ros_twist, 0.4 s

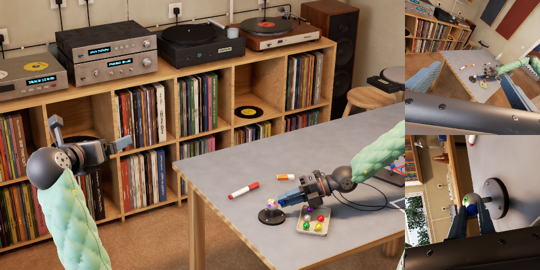R 584 -521 64, 83 44 -34, -20 -34 -92, 20. L 843 74 511, -1 -98 -20, -96 -5 29, 110. Camera 107 1154 1185, 37 -81 -45, -91 -41 -1

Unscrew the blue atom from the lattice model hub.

right_twist: {linear: {x: -0.004, y: -0.003, z: 0.003}, angular: {x: -1.73, y: -0.91, z: 0.70}}
right_gripper: {position: 0.010}
left_twist: {linear: {x: 0.000, y: 0.000, z: 0.000}, angular: {x: 0.00, y: 0.00, z: 0.00}}
left_gripper: {position: 0.110}
